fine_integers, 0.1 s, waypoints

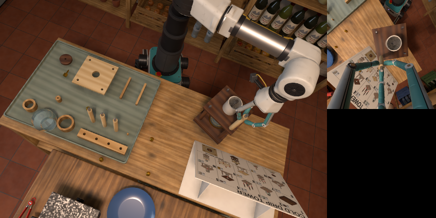R 653 172 286, -2 -1 -100, -6 100 -1, 17, tips 0 -14 200, 13 8 200, -13 8 200. Base. Camera 952 -238 1037, -39 14 -91, 1 99 15
65262,17188,28566,901,-31166,106,1670,0,-1444,20007,1253,754,19986,-1319,753,19989,0,0,0

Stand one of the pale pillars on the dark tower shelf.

65324,17143,28509,1001,-31170,34,1942,0,-1644,19907,1453,854,19986,-1419,853,19889,13,-48,6
